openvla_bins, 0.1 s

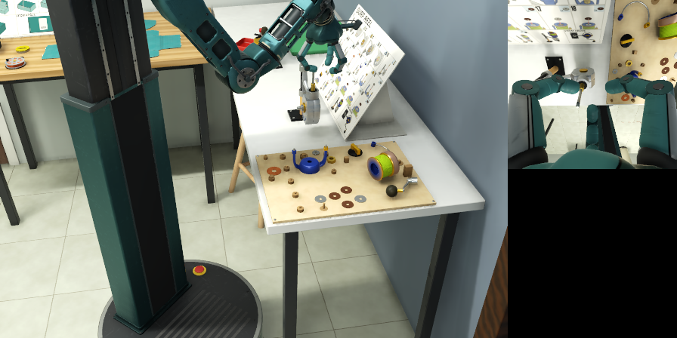R 197 -274 1533, 9 81 58, -38 56 -74, 42, tips 0 -30 136, 26 15 137, -25 15 136. Base. Camera 883, -3 -82 -57

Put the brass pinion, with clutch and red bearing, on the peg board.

122 130 135 127 124 130 74 128 128 128 128 128 128 128 128 128 128 128 128
